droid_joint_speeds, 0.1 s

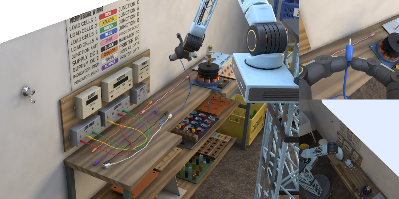R joints 78 53 24 125 26 -55 51, 386 -629 1114, 20 -78 -60, -90 -39 21, 4, tips 0 -16 159, 30 94 176, 0 12 161, -30 94 177. Torso joints 799. Base. Camera 536 1766 2041, 1 -89 -45, -100 -1 1

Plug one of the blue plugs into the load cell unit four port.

[-0.43, 0.16, -0.02, 0.11, 0.24, -0.42, -0.10, 1.00, 0.000, 0.000, 0.000, 0.000, 0.000, 0.000, 0.000, 0.000, 0.000, 0.000, 0.000, 0.000, 0.000, 0.000, 0.000, 0.00]
